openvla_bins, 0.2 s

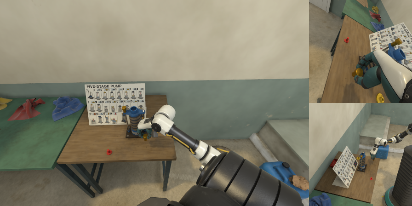R -52 186 728, 0 76 66, -95 -22 24, 19, tips 15 29 124, 23 63 125, 6 64 125, -10 42 56, -22 42 51. Base. Head -42 41. Camera 756, 0 -76 -65

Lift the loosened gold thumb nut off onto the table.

130 163 141 128 148 146 13 128 128 128 128 128 128 128 128 128 128 128 128 128 128 128 128 128 128 128 128
